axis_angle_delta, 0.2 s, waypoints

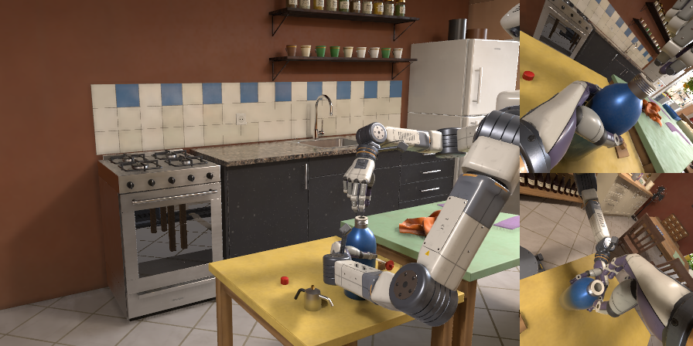R 479 27 278, 0 1 -100, -19 98 1, 54, tips 15 12 124, 23 82 125, 6 82 125, -10 40 66, -22 39 58. L 477 34 140, -26 -94 -21, -96 27 0, 86, tips 15 2 124, 21 -99 125, 4 -98 126, -12 -97 121, -28 -94 107. Base. Camera -151 1212 641, 64 -74 -20, -76 -65 -1

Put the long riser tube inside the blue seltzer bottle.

right position: 0.1 -4.7 1.1; rotation: -0.10 0.01 -1.00 5.0; gripper: 5.5; thumb: 0.0 -0.1 0.0; index: 0.0 0.1 0.0; middle: 0.0 0.0 0.0; ring: 0.0 0.0 0.0; little: 0.0 0.0 0.1
left position: 0.0 0.0 0.0; rotation: 0.54 -0.07 -0.84 0.1; gripper: 7.1; thumb: 0.0 -1.9 0.1; index: 0.0 0.8 0.2; middle: 0.0 0.7 -0.1; ring: 0.0 0.4 0.1; little: 0.0 0.0 0.0
base: 0.0 0.0 0.0
